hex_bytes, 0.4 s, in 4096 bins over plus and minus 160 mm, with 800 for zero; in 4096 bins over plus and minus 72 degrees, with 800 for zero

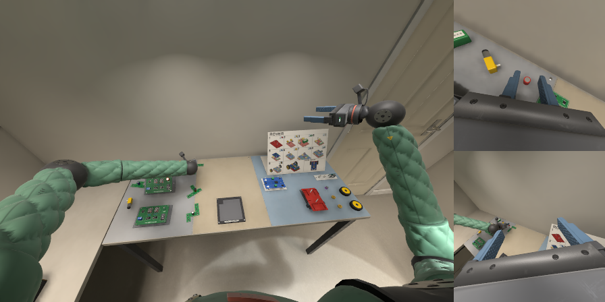R 360 308 570, -66 34 67, 72 1 70, 110. L -288 785 741, -35 58 74, 90 0 43, 38. Base. Camera 840, 0 67 74, 100 0 0

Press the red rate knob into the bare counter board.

8017FE7FD8008008000007BF800833800800800A8A800800800
